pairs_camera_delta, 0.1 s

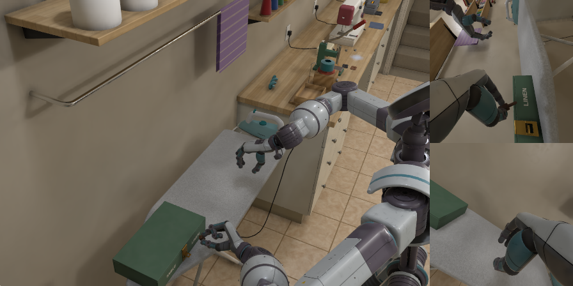R 142 102 1792, -17 75 64, -87 -42 25, 40, tips 21 28 153, 30 88 155, 6 88 155. L -35 358 1577, -91 18 38, -6 84 -55, 1, tips 21 -43 152, 24 -72 155, 9 -56 79. Base. Camera 2210, 2 -81 -59

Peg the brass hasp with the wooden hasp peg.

R: position x=+0 y=+0 z=+0 grip=+1 thumb thumb_x=+0 thumb_y=+0 thumb_z=+0 middle middle_x=+0 middle_y=+0 middle_z=+0 | L: position x=-15 y=+9 z=-9 rotation rx=-3.8 ry=-0.5 rz=+12.5 grip=-1 thumb thumb_x=+2 thumb_y=-12 thumb_z=-4 index index_x=+1 index_y=+12 index_z=-4 middle middle_x=+0 middle_y=+0 middle_z=+0 | base forward=+0 left=+0 turn_left=+0.0
